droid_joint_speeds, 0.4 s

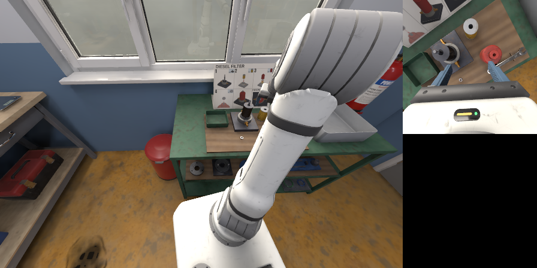R joints 39 10 109 -1 41 1, 465 -331 214, 26 -22 -94, -64 -77 0, 86. Torso joints 432. Camera -1 132 640, 63 -16 -76, -24 -97 0

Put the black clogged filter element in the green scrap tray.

[-0.29, 0.15, -0.17, 0.01, 0.03, 0.01, 0.22, 0.000]
